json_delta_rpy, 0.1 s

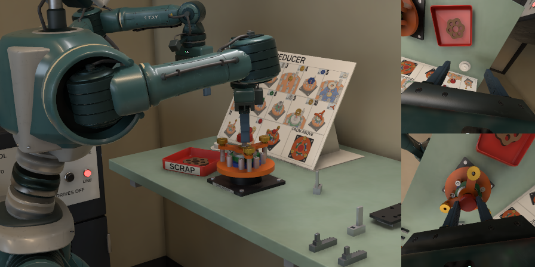R 463 48 124, 1 0 -100, 40 92 1, 37. L 442 319 192, 1 0 -100, -34 94 0, 80. Base. Camera -191 -1375 554, 34 90 -26, 93 -36 -4

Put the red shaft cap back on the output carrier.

{"right": {"position": {"x": -0.1, "y": 0.2, "z": -2.8}, "grip": 0.25}}
